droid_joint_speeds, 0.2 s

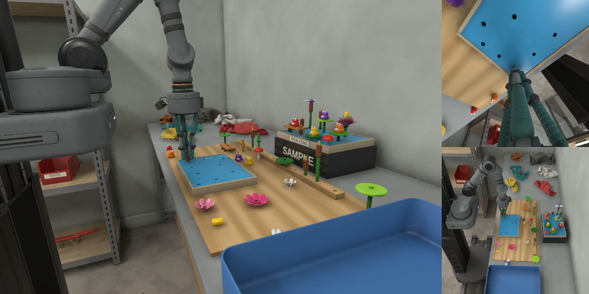R joints -72 70 31 140 -2 12 -3, 351 159 50, -2 0 -100, 1 -100 0, 13. Torso joints 763. Base. Camera 220 -595 279, 30 92 -26, 95 -32 -5

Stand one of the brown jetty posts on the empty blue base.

[-0.13, 0.16, 0.08, -0.07, 0.00, -0.02, -0.02, 0.94, -0.001, 0.000, 0.000, 0.00]
